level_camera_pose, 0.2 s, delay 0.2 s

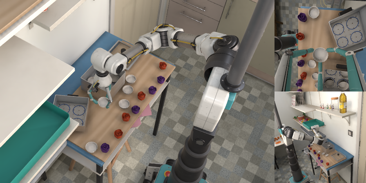R -44 1507 1071, 4 100 -8, -56 9 83, 53, tips 0 -33 199, 28 16 199, -29 17 200. Base. Camera 1640, 6 79 60, 100 -8 0
R489877518504600492444509583053t500500500i500500500m500500500 B500500500

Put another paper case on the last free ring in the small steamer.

R489873539504600492463509593050t500501500i498499500m502499499
